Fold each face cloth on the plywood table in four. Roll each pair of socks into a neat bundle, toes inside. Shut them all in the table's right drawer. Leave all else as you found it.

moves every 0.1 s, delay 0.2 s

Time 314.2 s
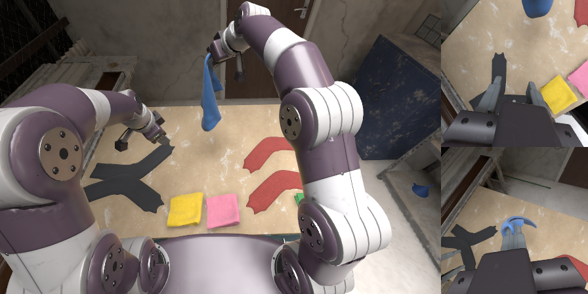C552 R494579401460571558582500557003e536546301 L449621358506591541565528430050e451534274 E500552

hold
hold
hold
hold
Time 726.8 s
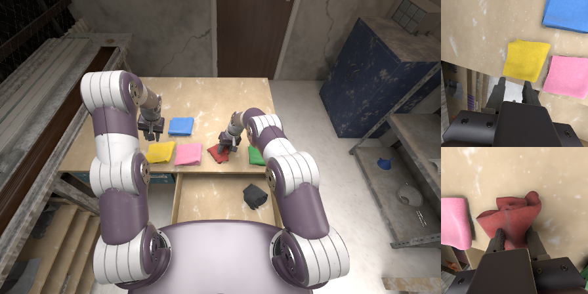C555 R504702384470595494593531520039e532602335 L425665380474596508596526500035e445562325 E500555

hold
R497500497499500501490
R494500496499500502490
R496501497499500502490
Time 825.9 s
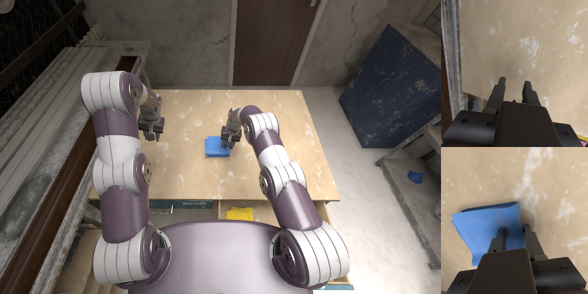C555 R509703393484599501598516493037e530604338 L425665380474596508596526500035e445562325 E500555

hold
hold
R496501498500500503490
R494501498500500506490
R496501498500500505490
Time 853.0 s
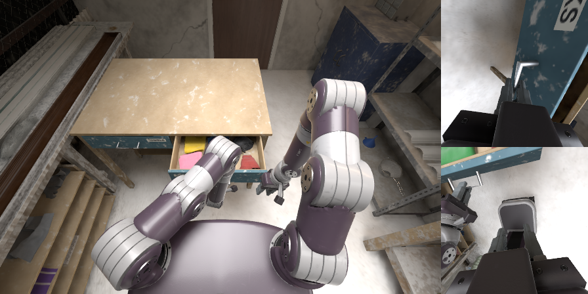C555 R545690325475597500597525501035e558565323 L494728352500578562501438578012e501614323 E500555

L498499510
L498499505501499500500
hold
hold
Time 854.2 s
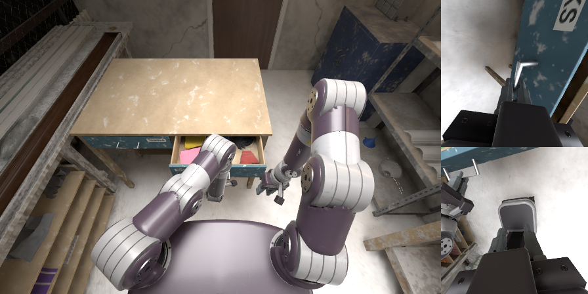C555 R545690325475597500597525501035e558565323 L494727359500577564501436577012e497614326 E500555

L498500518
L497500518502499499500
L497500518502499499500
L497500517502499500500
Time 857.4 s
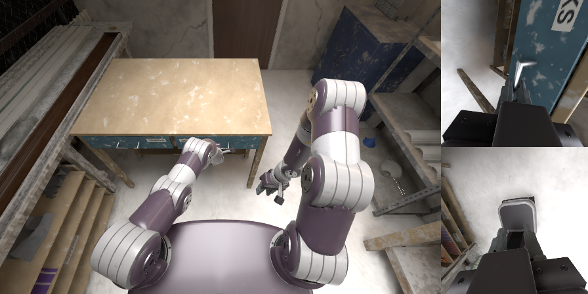C555 R544690325475597500597525501035e558565323 L495727408500571571501429571012e481627333 E500555

hold
hold
L496500500500499500520
L496500498
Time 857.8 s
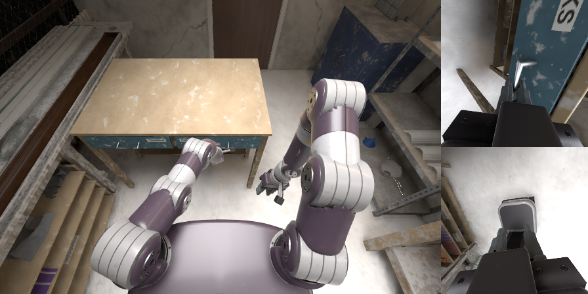C555 R544690325475597500597525501035e558565323 L495727408500571571501429571012e481627333 E500555

hold
hold
hold
L500499498
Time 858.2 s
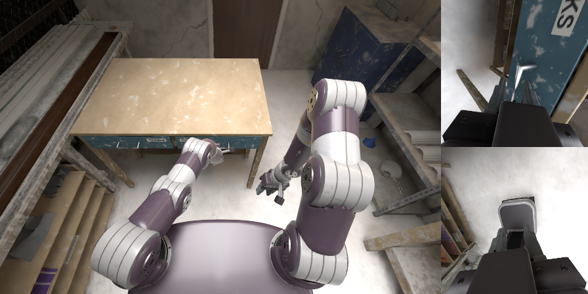C555 R545690325476597500597524501035e558565322 L494727407499571571500429571032e481627332 E500555

hold
hold
L499497496
L499493493
L500489491
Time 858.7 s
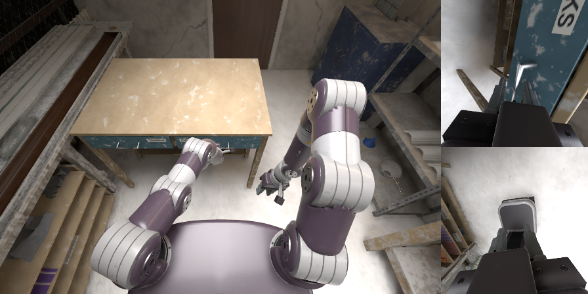C555 R545690325476597500597524501035e558565322 L494727407499571571500429571032e481627332 E500555

L500488489
L500487487
L499487487
L499490490
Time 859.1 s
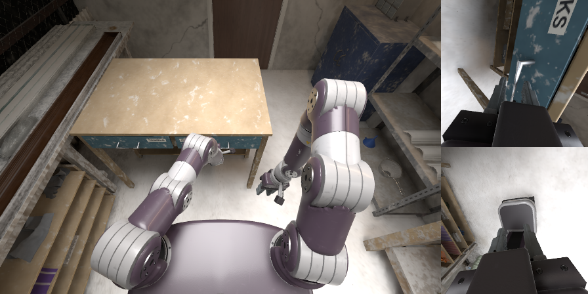C555 R545690325475597500597525501035e558565322 L494723404499571571500429571032e482621333 E500555

L500493493
L500495496
hold
hold
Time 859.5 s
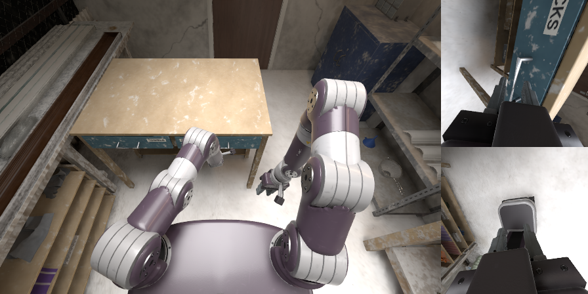C555 R545690325475597500597525501035e558565322 L494719399499571571500429571032e484615333 E500555

hold
R499499499500500500540 L499493493500500500540
R499499499500500500540 L500485486500500500540
R499500499500500500540 L500478479501500500540
R500500499500500500519 L499474474500500500522
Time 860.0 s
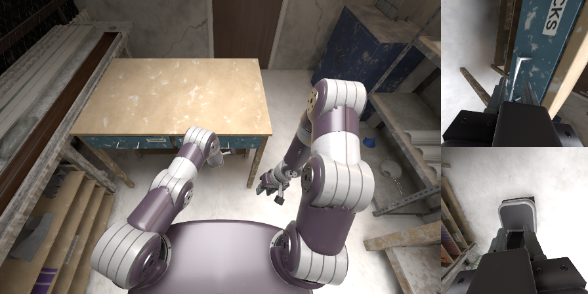C555 R545690325475597500597525501048e558565322 L494718398499571571500429571042e484613333 E500555

L497475473499500500500
L493478474498500500500
L486479475498500500500
L480480476497499500500
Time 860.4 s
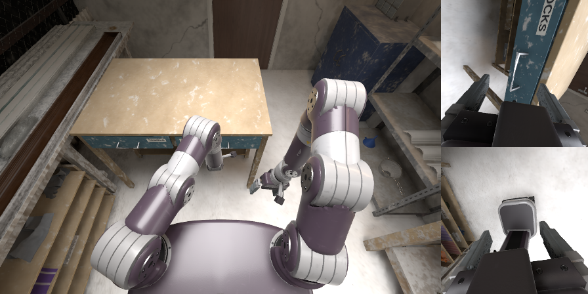C555 R545691325475597499597525501094e558565323 L494708388499571571500429571094e487600332 E500555

L473481477497499500500
L468483478497500500500
L462485478497500500500
L459486480
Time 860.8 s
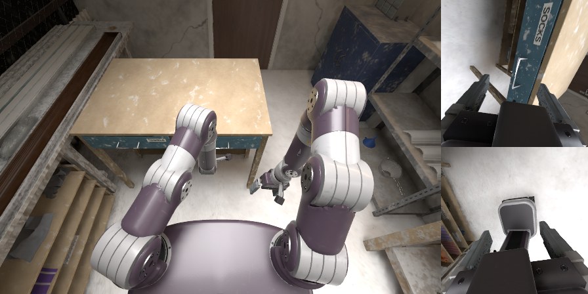C555 R545691325475597499597525501094e558565323 L486700378499573568500432573094e483588331 E500555

L464489484498500500500
R499499499 L473494489
L485497494499499500500
hold
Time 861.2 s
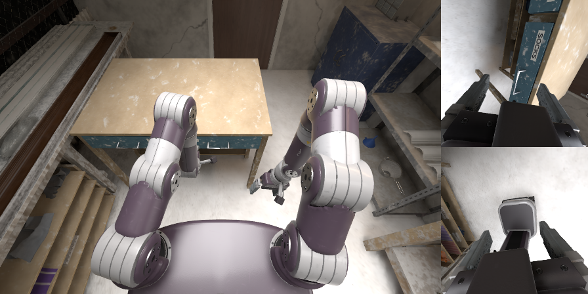C555 R545691325475597500597525501094e559565323 L471694370500576565500435576094e471581334 E500555

L499499499
hold
hold
hold
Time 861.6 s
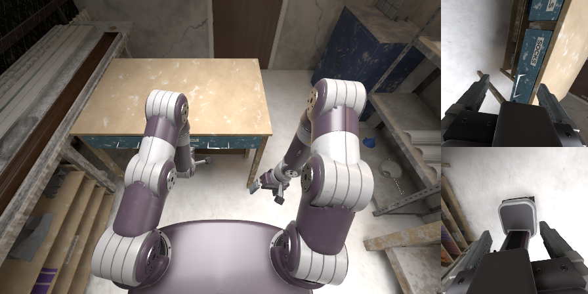C555 R545690325475597500597525501094e558565323 L467694368499576564500436576094e467580334 E500555

R499499498
hold
hold
R499500499
hold
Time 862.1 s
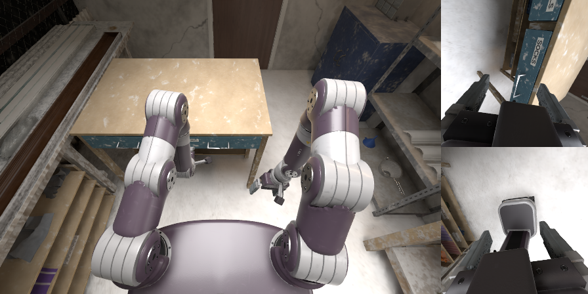C555 R545690325475597500597525501094e558565322 L467694368499576564499436576094e467580334 E500555

hold
hold
hold
hold
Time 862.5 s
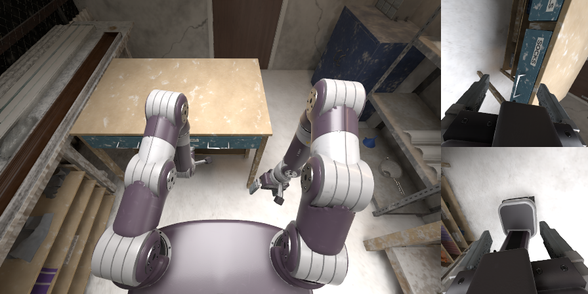C555 R545691325475597500597525501094e558565323 L467694368499576564499436576094e467580334 E500555

hold
hold
hold
hold
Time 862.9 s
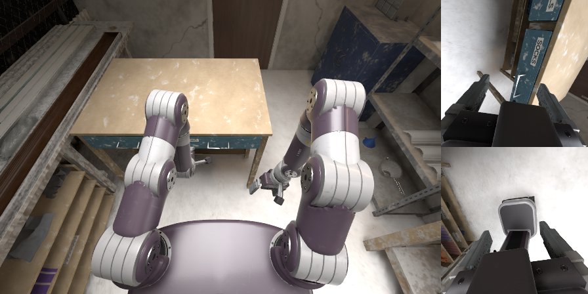C555 R545691325475597500597525501094e558565323 L467694368499576564499436576094e467580334 E500555

done
